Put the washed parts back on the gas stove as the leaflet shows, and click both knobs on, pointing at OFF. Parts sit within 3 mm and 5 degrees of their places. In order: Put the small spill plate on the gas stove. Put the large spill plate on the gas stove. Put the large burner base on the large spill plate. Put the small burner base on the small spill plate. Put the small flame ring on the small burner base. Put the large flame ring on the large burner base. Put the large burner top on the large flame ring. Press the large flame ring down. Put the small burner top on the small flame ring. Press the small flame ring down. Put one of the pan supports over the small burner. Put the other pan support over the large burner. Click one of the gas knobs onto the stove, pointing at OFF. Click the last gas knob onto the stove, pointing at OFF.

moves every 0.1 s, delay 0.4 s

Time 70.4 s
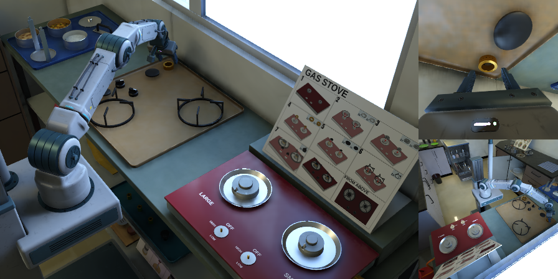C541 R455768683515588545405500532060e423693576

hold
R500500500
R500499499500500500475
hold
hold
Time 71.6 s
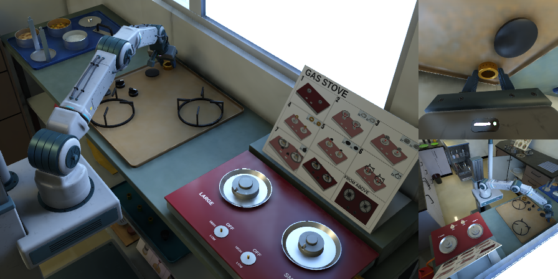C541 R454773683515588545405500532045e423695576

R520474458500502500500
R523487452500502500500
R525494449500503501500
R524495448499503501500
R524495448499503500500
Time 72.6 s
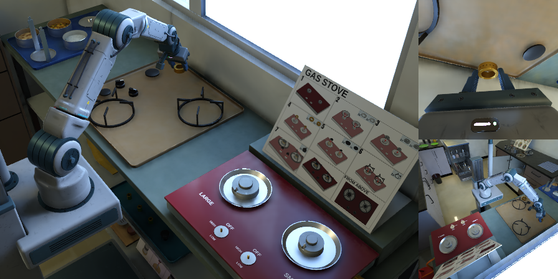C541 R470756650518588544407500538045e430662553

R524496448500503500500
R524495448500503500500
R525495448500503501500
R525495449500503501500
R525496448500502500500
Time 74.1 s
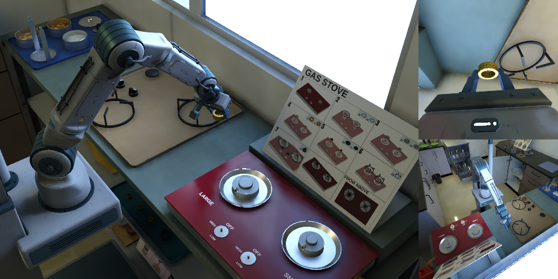C541 R510750564525588541414500552045e446643492

R524496449500503500500e502507468
R525496448500503500500e501507470
R525496448500503500500
R524496448500503500500
R524496448500503500500
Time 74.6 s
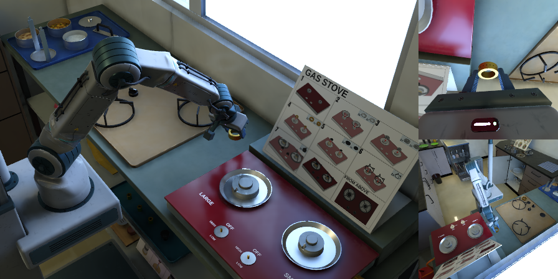C541 R521748539526588540416500555045e446644478

R524495448500503500500
R524496448499503500500
R524496448
R525496449500503499500
R525496448
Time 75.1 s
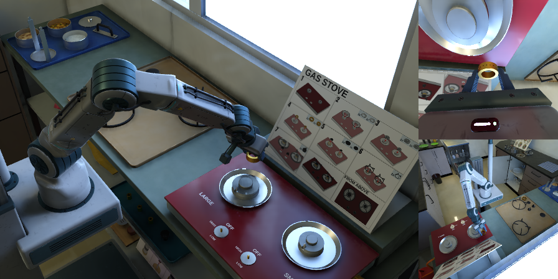C541 R535745509528588539420499560045e448650460

R524496448500503500500
R524496449500503500500
R524496449500503500500
R524496448500503500500
R524496448500503500500
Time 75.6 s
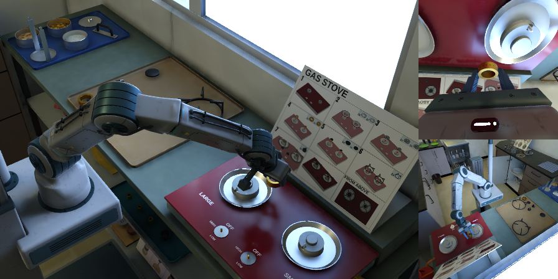C541 R547744484530588537422500563045e450656452

R524497450499503499500
R523498454499503499500
R516504467
R509511481
R504509492
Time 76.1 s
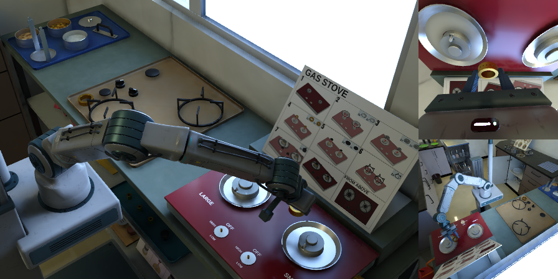C541 R559741456531588536426499567045e456668444

R501503498500501500500
hold
hold
R500502501
R500506501
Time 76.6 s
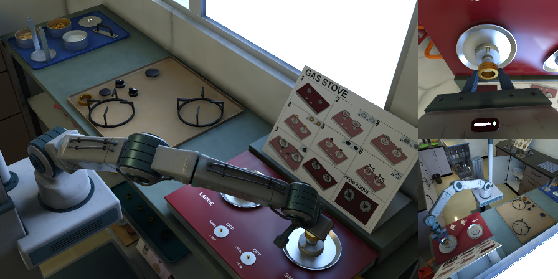C541 R567744441533588535427500569045e463681441

R499509500
R499510500
R499509500
R500508500
R500507500
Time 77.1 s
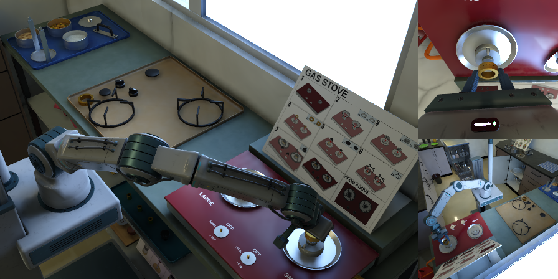C541 R567745441533588535428500569045e463681441

R500506500
hold
hold
hold
hold
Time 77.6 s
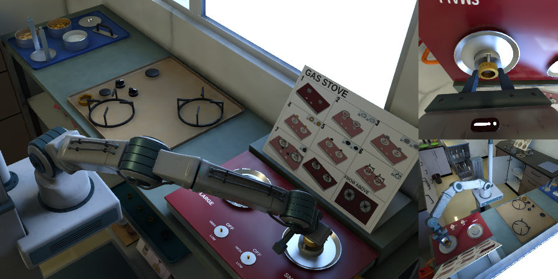C541 R567750441533588535428500569045e463682440

R500500500500500500512
hold
hold
hold
hold
hold
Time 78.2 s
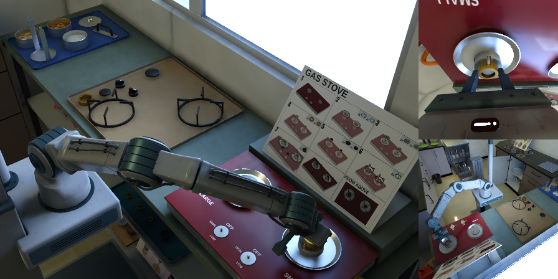C541 R567751441533588535428500569057e463683440

R498488502
R494477506
R483475516499501501500e482469502
R471483527498503502503
R463491535498503502500
R460498538498503502500
R460503538498504502500
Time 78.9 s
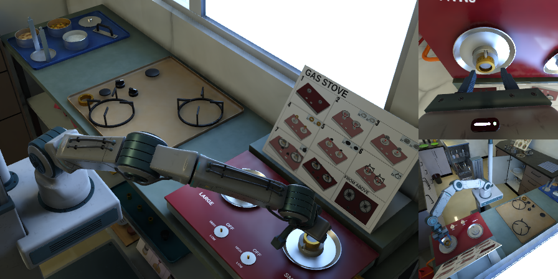C541 R565745443533588534428500569057e462679441

R459504538498504503500
R458503539498503503500
R459503539498503503500
R460503539499504503500
R460503539499504503503
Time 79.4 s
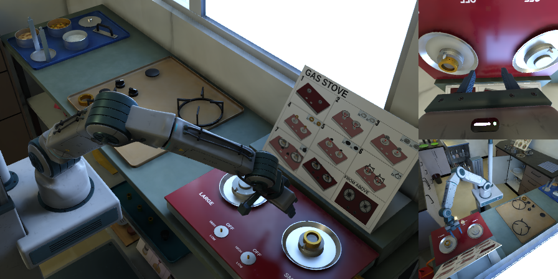C541 R545743461532590528433501574060e447657446

R459503538498503503500
R459503538498503503500
R460503538498503503500
R460503538498503503500
R460503539499504503500
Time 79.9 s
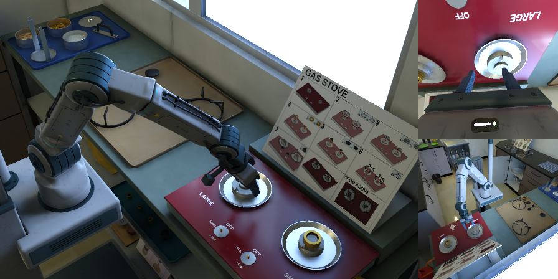C541 R524745482530593523438500579063e436642460

R459503539499504503500
R459503538498503503500
R460503538498503503503
R460503539499504503500
R460504539499504503500
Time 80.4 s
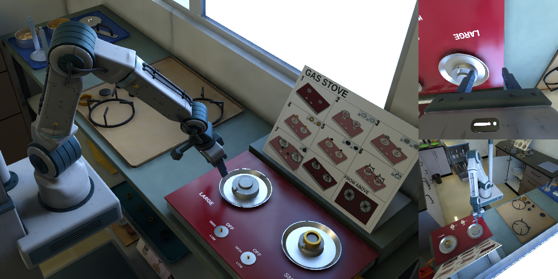C541 R502747502527595518444500583063e425633476

R459504539498503503500
R459503538498503503500
R459503538499504503500
R459504538499504503500
R460504539499504503500
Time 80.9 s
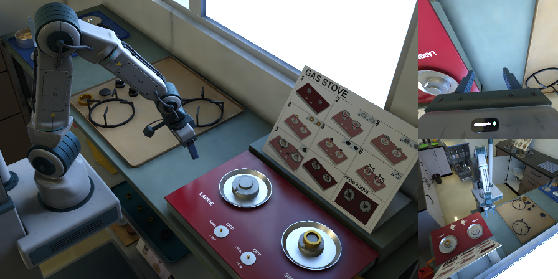C541 R481749523524596514450500586066e414628490

R460504539499504503503
R459504539499504504500e504502509
R459503539499504504500e508503510
R460503538499504503500
R459504539499504503500
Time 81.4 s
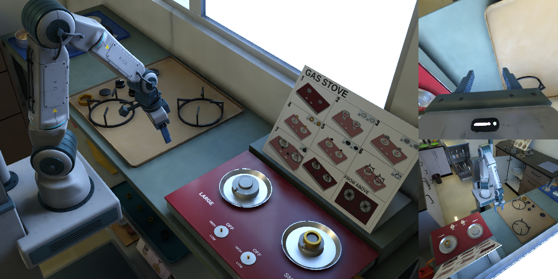C541 R459750544520598509456501590066e407627497

R459504539499504503500
R460504539499504503500
R459504538499504504500
R459504538500504504503
R459504538500504503500
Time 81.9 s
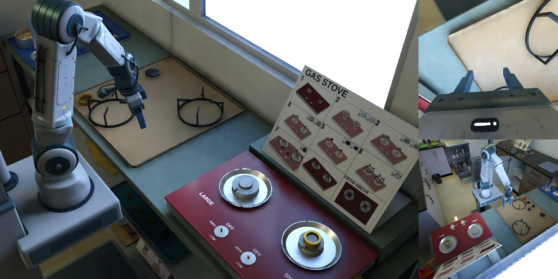C541 R435752566515599505463501593069e412629506

R459504539499503503500e508514533
R459504539499503503500e507516535
R460503538499504503500e503516535
R459503538500504503500
R459504539500504503500
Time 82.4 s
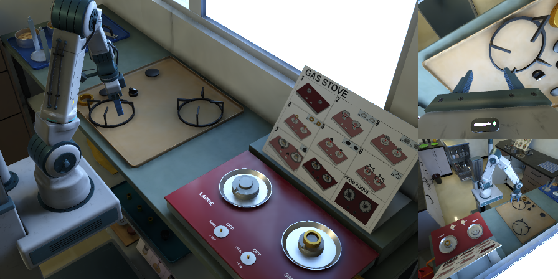C541 R414755587509600503469500595072e416635523

R460504538500504503500
R460504538500504504503
R462509536500503503500e492525535
R467514532500503503500
R478519520
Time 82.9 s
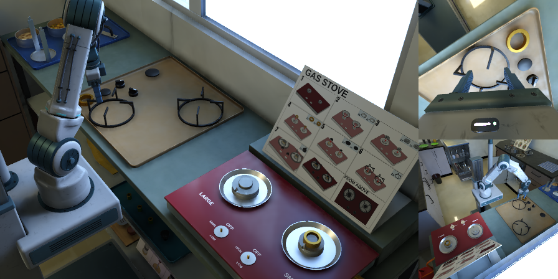C541 R394756606505600501475500597072e416643538

R490519508500501501500
R498513502
hold
hold
R500499499
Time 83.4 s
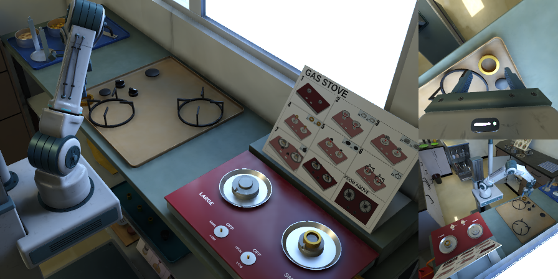C541 R378763621500600500480500598075e411655555

hold
hold
R500506499
R501513499
R501516500
R500515500
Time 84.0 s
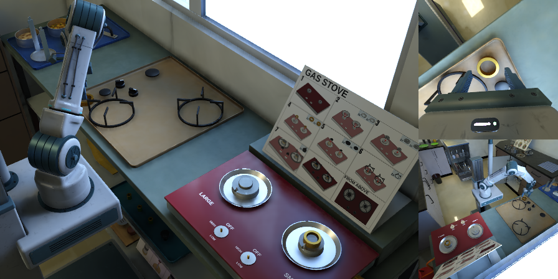C541 R378765621500600500480500598075e411657557

R500513499
R500510499
R500506500
R500503500
hold
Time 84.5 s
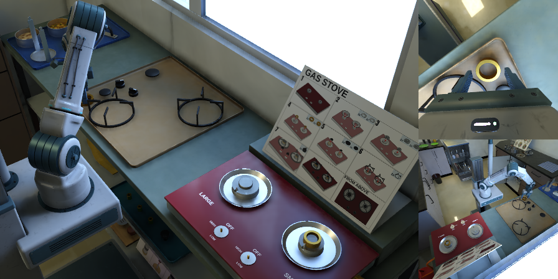C541 R378771621500600500481500598075e411659560

hold
R500500500500500500473
hold
hold
hold
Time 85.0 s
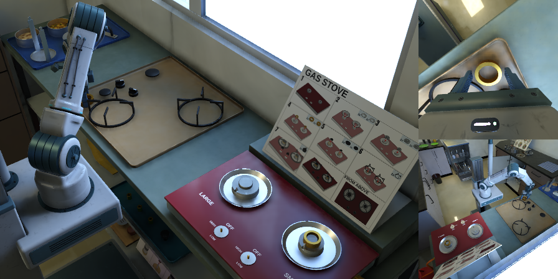C541 R378774621500600500480500598075e410661561

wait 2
R500488500
R501474499
R507461494e507479479
R515457487e511475472
R527466477
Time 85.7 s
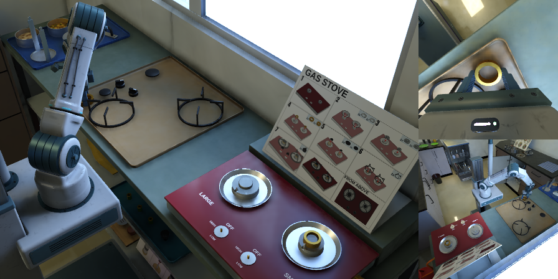C541 R378774621500600500480500598059e410661561

R536480468
R541490464
R542493464
R542495463e514484465
R542495463
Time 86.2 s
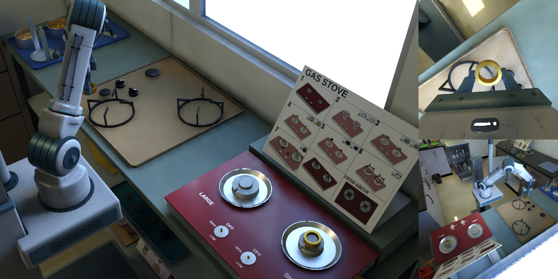C541 R386756614500600500480500598059e414650549

R543495463
R542495463500500500500
R542495463
R542495463
R542495464
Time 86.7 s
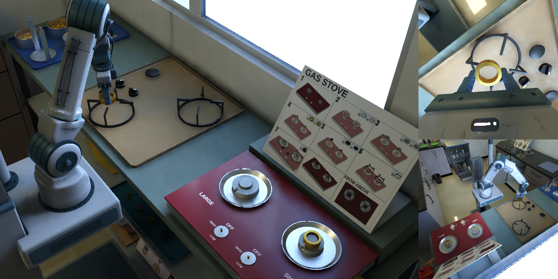C541 R409753594500600500480500598059e421640530

R542495464
R543494463e500494474
R543495463
R542495463
R541495463
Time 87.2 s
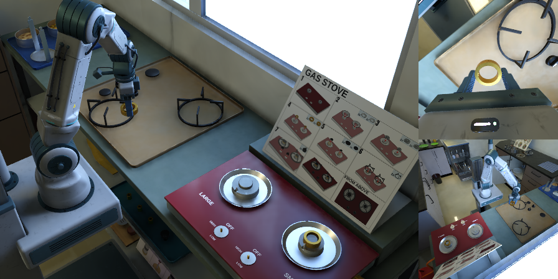C541 R431751575500600500480500598059e421633512

R542495463
R543495463
R542495463
R542495463
R542495463
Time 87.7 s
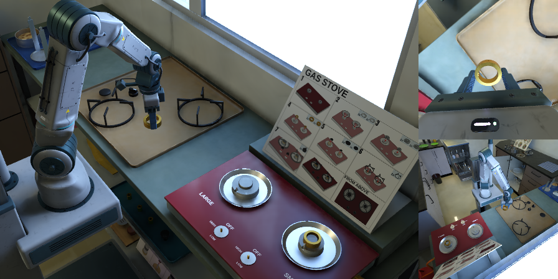C541 R453749555500600500480500598059e420631500

R543496463e514505483
R542496463e516506482
R542495463
R542495464
R542495464
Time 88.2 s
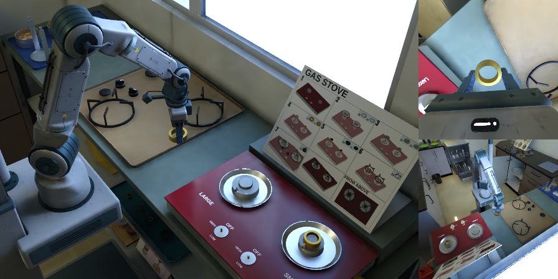C541 R475746535500600500480500598059e423631493

R542496463
R542495463
R542495463e521514481
R542495463
R541496464
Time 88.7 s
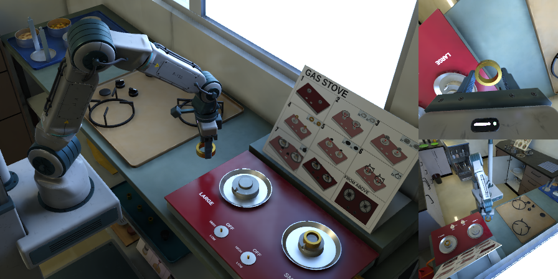C541 R498744515499600500480500598059e433635484

R538497467
R526505477
R513511488
R505509497
hold
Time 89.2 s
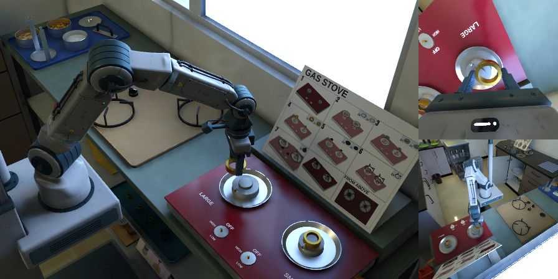C541 R520742496499600500480500598059e444643475

hold
hold
R499499500
hold
hold
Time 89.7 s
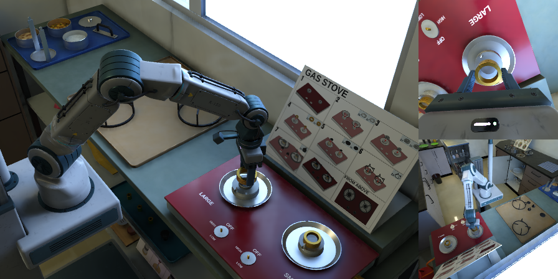C541 R525745491500600500480500598059e450647472

R499499500
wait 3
R500502500
R500506500
R500510500
R500511500
R500510500
R499508500
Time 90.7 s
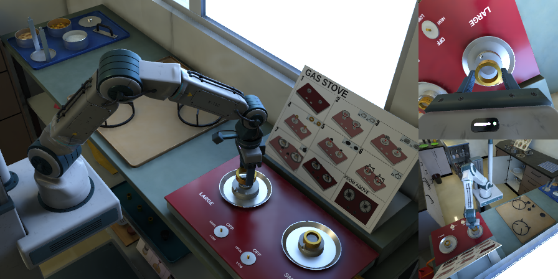C541 R525745491500600500480500598059e449647472

R499507500
R500506500
hold
hold
hold
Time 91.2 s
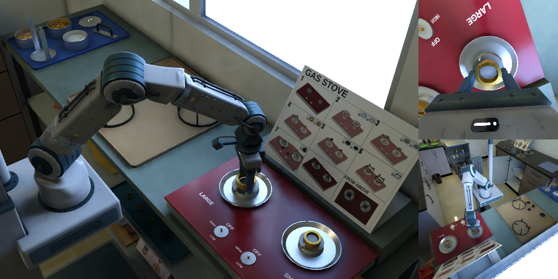C541 R525751491500600500480500598059e451649472

R499500500500500500512
hold
hold
hold
hold
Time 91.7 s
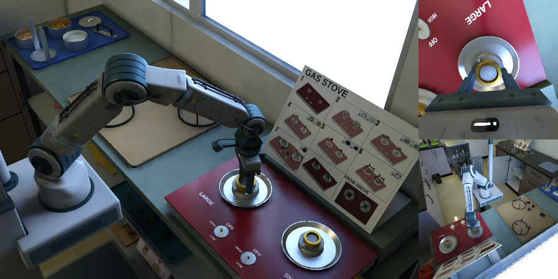C541 R525753491500600500480500598059e452650472

hold
R499488502
R497477507500498500500e489491500
R489476523500495499500
R481485538501493499500
R476494549501492498500
R475501551500491498500
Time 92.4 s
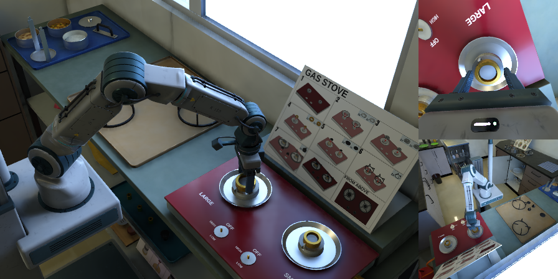C541 R525749491500600500480500598071e451649472

R475505552500490498500
R475505552501490499500e496496516
R474505551501491499500e498497515
R474505551501491499500
R474505553501491499500
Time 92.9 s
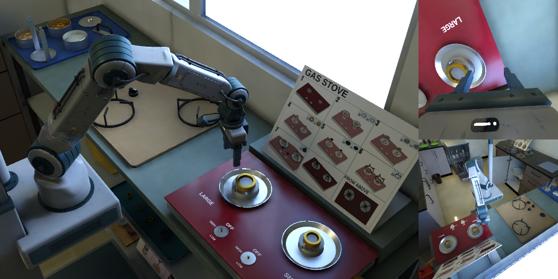C541 R514745513503600501466501594071e444642479

R474505552501491498500
R475505551501490498500
R475505552502490499500
R474505552502491499500e505506521
R474505551501491499500
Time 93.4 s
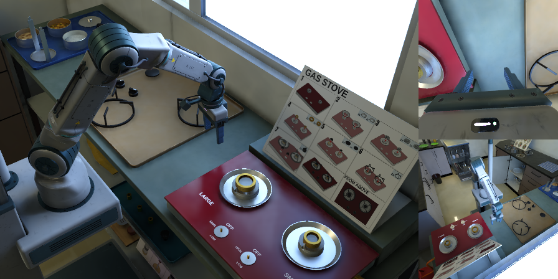C541 R500748541505600502451500587071e443641489

R475505552501490499500
R475505552502490499500
R474505551502491499500
R474505551502491498500
R474505552501490498500e504514531
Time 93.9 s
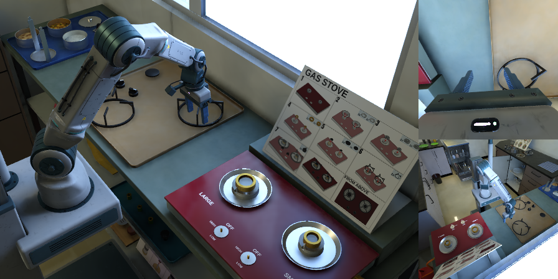C541 R487750568507600505436500577071e445643502

R474505552501490499500
R475505551502491499500
R475506552502491499503
R474506552502491499500
R474505552502491499500
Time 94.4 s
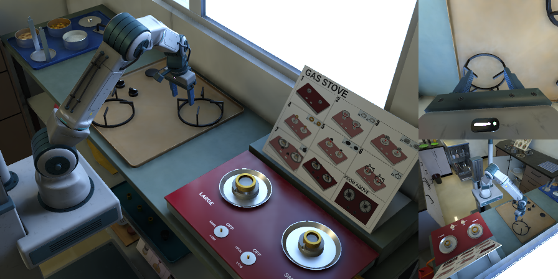C541 R473753596508599509424501564071e446648518

R474505551502490499500e497523534
R475505551502490499500e496526535
R475506552502491499500e492527535
R474505552502491499500
R474505552502490499500
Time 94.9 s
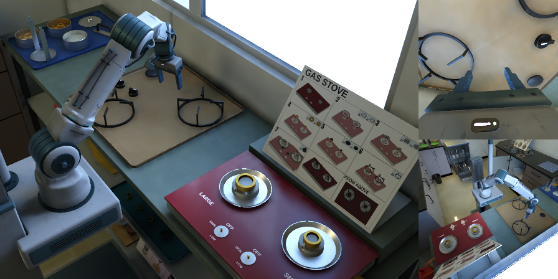C541 R459756627508599513413500549074e446661540

R475506551502490499500
R475506550502491500500
R477506547502492500500
R484511534502494499500
R491514518502496499500
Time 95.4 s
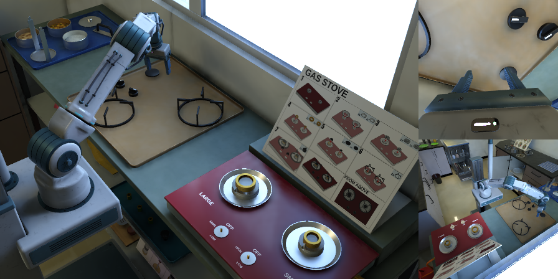C541 R447759652507598517406500534074e441673556

R497510507
hold
hold
hold
hold
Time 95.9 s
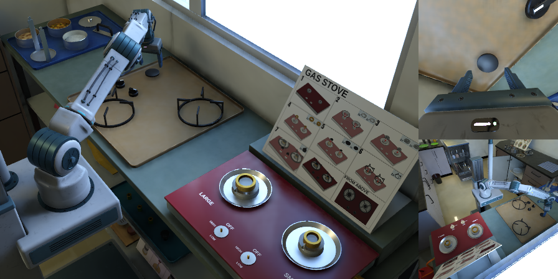C541 R438764670505598520403500523074e431691571

hold
hold
R501499500
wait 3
R500506500
R500513500
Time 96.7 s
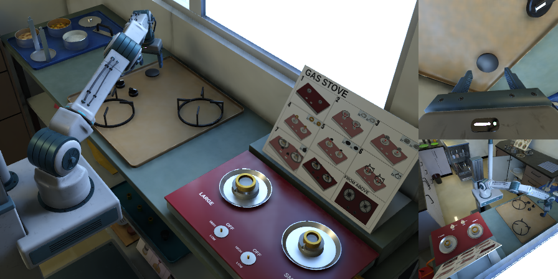C541 R438764670505598521403500523074e431691572

R500516500
R500515500
R500513500
R500510500
R500506500
R500503499
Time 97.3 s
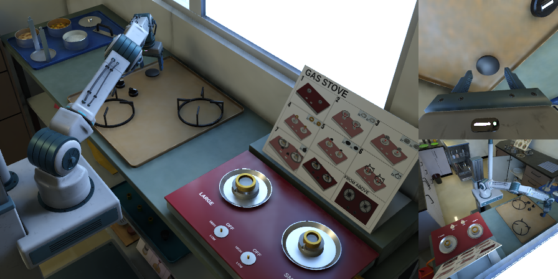C541 R438769670505598520403500523074e431693572

hold
R501500500
hold
R500500500500500500474
hold
